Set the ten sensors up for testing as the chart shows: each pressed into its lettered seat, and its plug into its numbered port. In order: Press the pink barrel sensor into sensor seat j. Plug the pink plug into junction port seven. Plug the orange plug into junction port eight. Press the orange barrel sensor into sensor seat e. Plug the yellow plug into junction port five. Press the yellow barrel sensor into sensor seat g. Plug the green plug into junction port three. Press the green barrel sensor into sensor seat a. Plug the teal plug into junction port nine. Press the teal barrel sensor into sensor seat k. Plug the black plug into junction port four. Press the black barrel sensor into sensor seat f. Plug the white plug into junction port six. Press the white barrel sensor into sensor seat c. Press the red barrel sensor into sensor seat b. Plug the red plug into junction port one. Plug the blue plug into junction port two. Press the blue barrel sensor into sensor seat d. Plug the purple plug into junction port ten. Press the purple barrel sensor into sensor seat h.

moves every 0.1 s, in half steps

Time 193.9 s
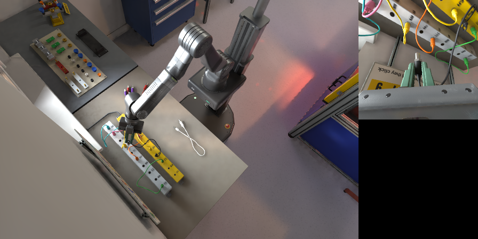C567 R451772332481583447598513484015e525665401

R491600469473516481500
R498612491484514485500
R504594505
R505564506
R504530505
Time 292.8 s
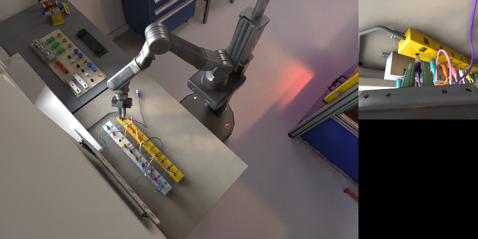C567 R431810380494577436600500491013e488687421

R503510500
R503510500
R503508500
hold
hold
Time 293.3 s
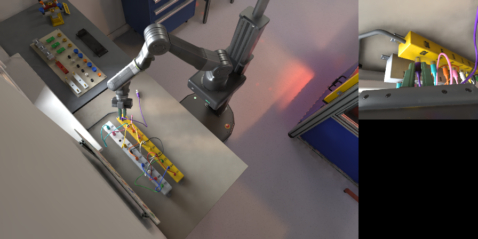C567 R431812380494576436600500491013e487688422

R504510499
R504516499
R504518499
R502516499
R503514498
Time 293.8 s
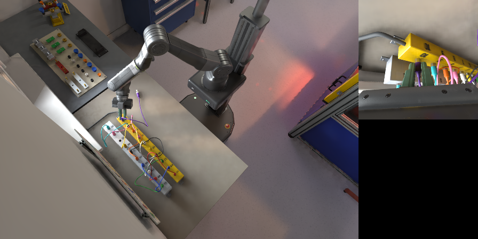C567 R431813380494576435600500491013e486689422

R503512498
R503506498503500500500
R504498499
R504496499
hold
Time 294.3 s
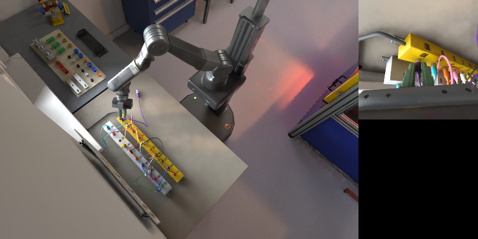C567 R431813380494576436600500491013e487689421

hold
R503496500500500500515
hold
hold
hold
hold
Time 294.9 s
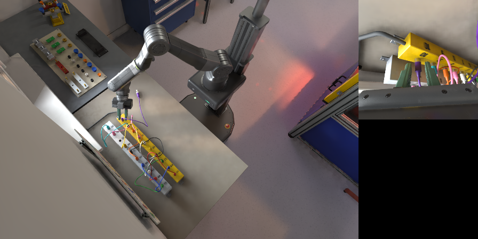C567 R431813380494577436600501491028e487689421

hold
R503484508
R505458524
R506428541
R510404553502498499500
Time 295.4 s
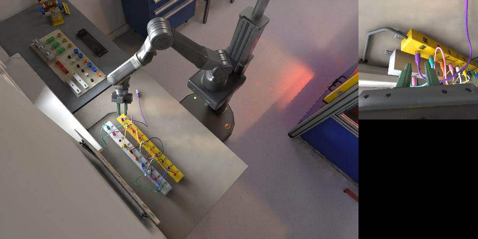C567 R432802386494577436600500491028e491683425

R517402552514494499500
R527418545536488498500
R533442537553486497500
R533462537560488500500
R537484545563490500500
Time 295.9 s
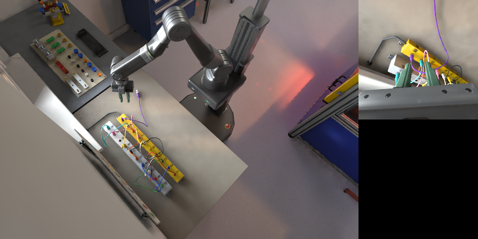C567 R438786397499593464600501500028e507668424

R541500554567490499500
R548514559568490501500
R550520562567490502500
R547524562566488505500
R538526559567484509500
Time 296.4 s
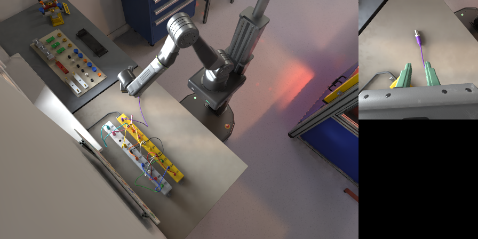C567 R449789413499597522600499509028e513666414

R529530551564480512500
R519534541561474514500
R512546529556470515500
R509562516549466515500
R508572507537468512500
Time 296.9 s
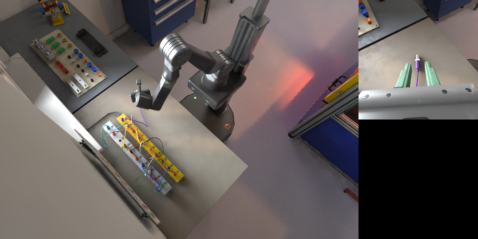C567 R454802422474569567593501535028e507678399

R506574501520478507500
R504556499508488504500
R503528500
hold
hold
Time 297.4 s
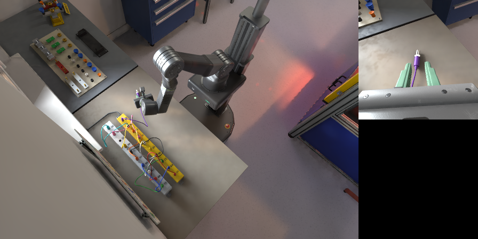C567 R454812422467564569590501543028e500688393

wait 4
R500498500
hold
R501498502
hold
R500500503502502499500
R488508517502514499500
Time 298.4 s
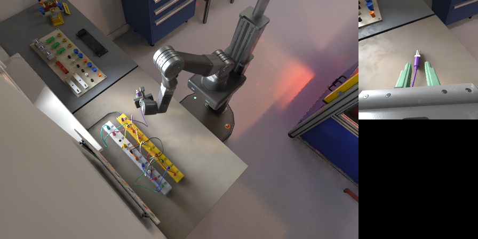C567 R454812423468564570591500542028e500689393

R477520533500526500500
R477528540500520500500
R485530534
R496532521
R500532507500500500500
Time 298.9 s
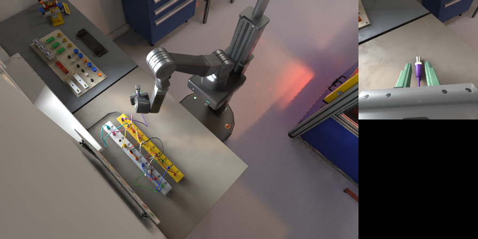C567 R449819430477564573595500531028e492696396

R503524500
R502514499500500500472
hold
hold
hold
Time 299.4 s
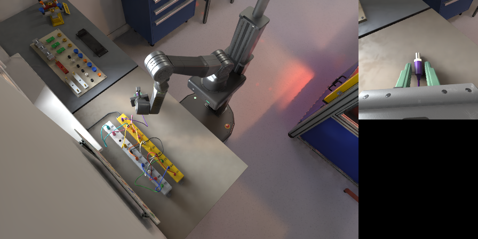C567 R449823430477564573595499530025e490699395

hold
hold
R501496502
R501484502
R503468500
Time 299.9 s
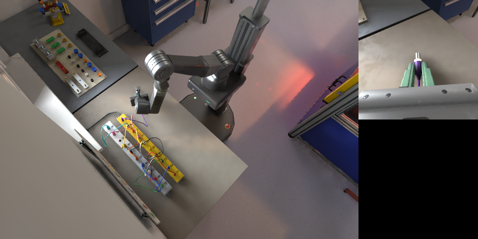C567 R449821430477564573595499531015e490698396

R503450500
R503440500
R503458500
R502484499
hold
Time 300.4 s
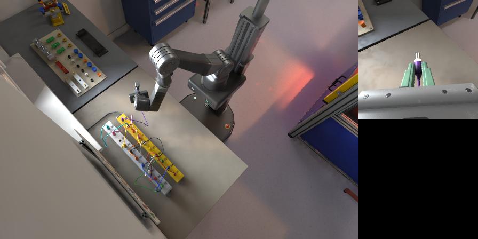C567 R449812430477564573595499531015e495690398

hold
R498476487486508505500
R494450469470518507500
R488426448454524509500
R486414432444526512500
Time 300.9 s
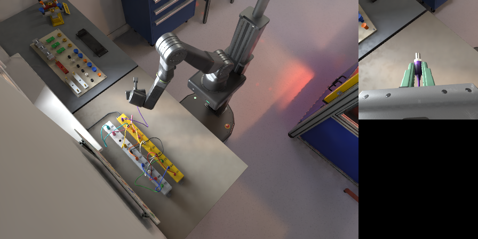C567 R447803424481576562598509519015e503680402

R485404418438522514500
R484404409436518516500
R481408399435516514500
R479414390437512513500
R480422382438508512500
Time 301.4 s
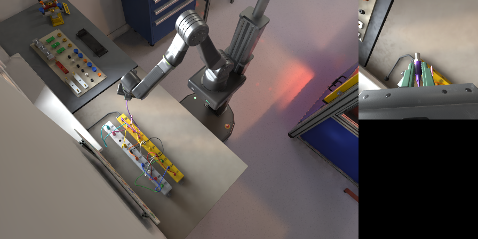C567 R442777396475596509596526491015e522662413

R478432376438504512500
R475450368440504508500
R474470364445502504500
R473488362447502500500
R474506367448506497500
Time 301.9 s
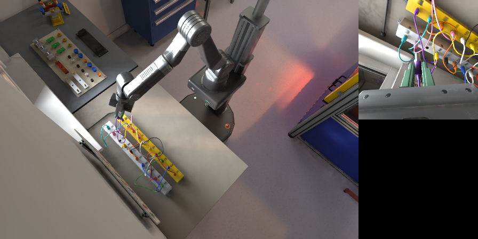C567 R435768360471588462594521474014e524661412

R479540390451512492500
R487576420455518487500
R493606458468518484500
R499620488480514487500
R502602503491508492500
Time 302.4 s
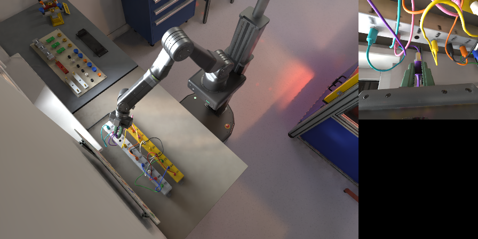C567 R432790346472576442591501458015e509674404

R504570505498504497500
R502534503
hold
hold
hold
R504508502
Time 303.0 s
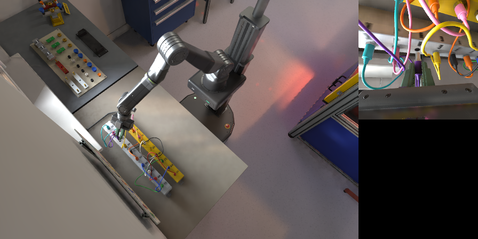C567 R432797346472576442590500457015e504679402

R503514500502500499500
R501516502
R501512502
R503510500
R504512502
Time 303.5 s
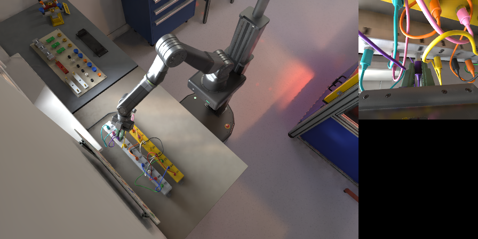C567 R432800346473577442590500457015e503681401

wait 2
R504500502
hold
R504502502
R504512502
R504522502
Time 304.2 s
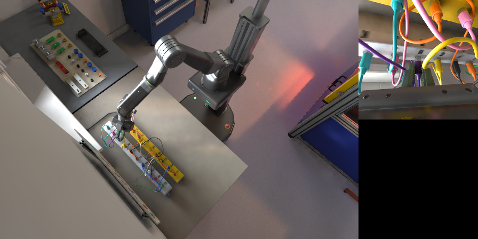C567 R432803346472577442590500457015e501682400

R504520502
R504512502
hold
hold
R503504500
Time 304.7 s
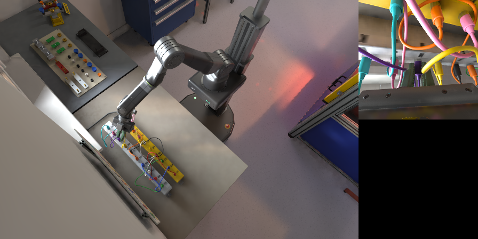C567 R432804346472576441590500457015e500683400

R503498500
hold
hold
hold
R503500500500498500514
R503502500500498500512
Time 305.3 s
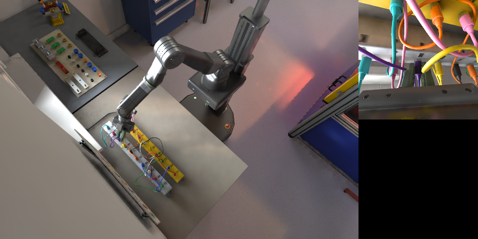C567 R432804346472576442590500457015e501683400

hold
R501502502502500499500
R502494503
R508472514
R515448526
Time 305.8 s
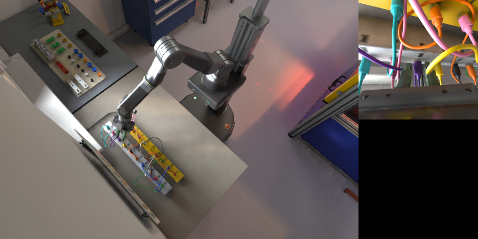C567 R433803347473577442590500457026e502681401

R519424538
R521414541
R521420537
R516440528
R509466516
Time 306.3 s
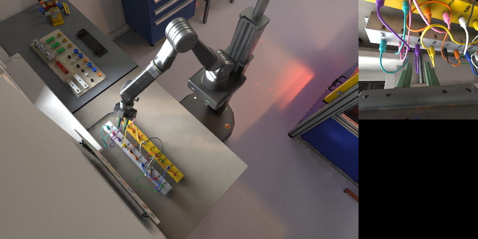C567 R437783356473577442590500457027e513668411

hold
hold
hold
R531496511498498501514
R563494523496498501500
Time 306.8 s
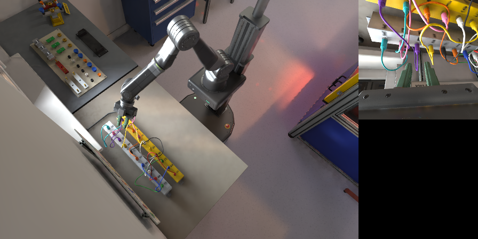C567 R439782358473577442591500458027e515666412

R590488532493498500500
R607490539493496500500
R615490543494498502500
R615490543494500502500
R617490542494500502500
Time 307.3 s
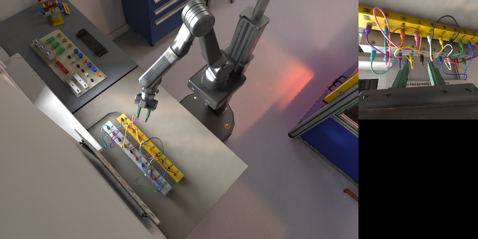C567 R466779368472573437591499459041e529656421

R613492543497500502500
R596494537500502503500
R575496529500502503500
R542498516
R515500506
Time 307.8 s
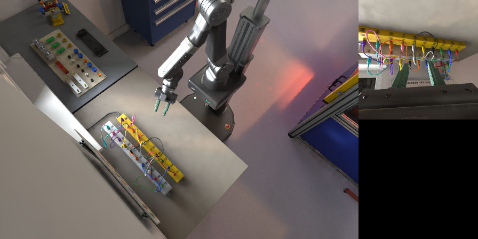C567 R488778376469571436590501457041e542650429

hold
hold
hold
hold
hold
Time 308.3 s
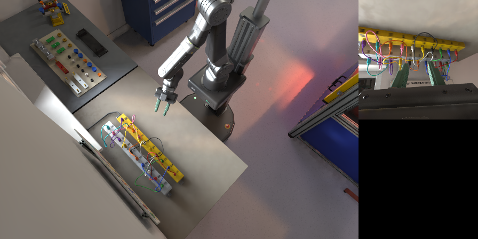C567 R488778376470571436591500458041e542650429

hold
hold
hold
hold
hold
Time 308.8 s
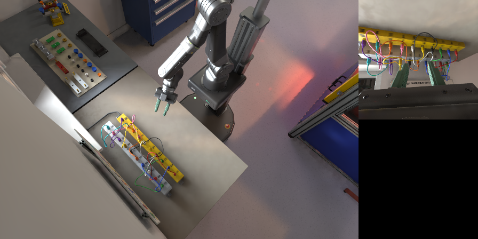C567 R488778376470571436591500458041e542650429

done
